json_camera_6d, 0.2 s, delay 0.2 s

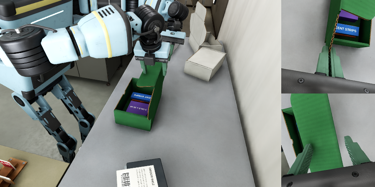R 53 -85 660, 15 55 82, 95 13 -27, 64. L 125 -164 819, -20 96 17, -94 -24 24, 2. Base. Camera 600, 1 -76 -65
{"right": {"position": [0.053, -0.085, 0.660], "rotation": [0.258, -0.823, 0.507, 0.954, 0.135, -0.267], "gripper": 0.064}, "left": {"position": [0.125, -0.164, 0.819], "rotation": [-0.268, 0.117, -0.956, -0.943, -0.237, 0.235], "gripper": 0.002}, "base": [0.000, 0.000, 0.000]}

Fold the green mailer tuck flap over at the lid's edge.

{"right": {"position": [0.063, -0.057, 0.680], "rotation": [0.279, -0.817, 0.504, 0.957, 0.191, -0.219], "gripper": 0.032}, "left": {"position": [0.125, -0.163, 0.820], "rotation": [-0.264, 0.114, -0.958, -0.943, -0.241, 0.231], "gripper": 0.000}, "base": [0.000, 0.000, 0.000]}
